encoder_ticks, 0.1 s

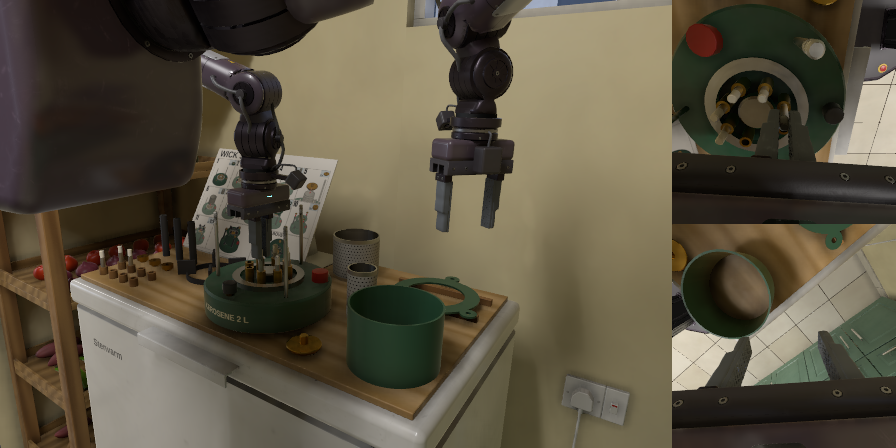R joints 127 59 -132 107 -75 14 86, 456 -325 243, 0 0 -100, 74 -68 0, 69. L joints 99 16 -116 100 -66 4 70, 437 38 142, 1 1 -100, -98 21 0, 9. Torso joints 854. Base. Camera -220 -451 407, 86 44 -25, 46 -89 2
3488,2718,541,3270,1198,2209,3028,69,3176,2230,730,3180,1299,2098,2846,9,854,0,0,2048

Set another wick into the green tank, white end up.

3488,2718,541,3270,1198,2209,3028,69,3169,2227,726,3175,1304,2091,2844,7,854,0,0,2048
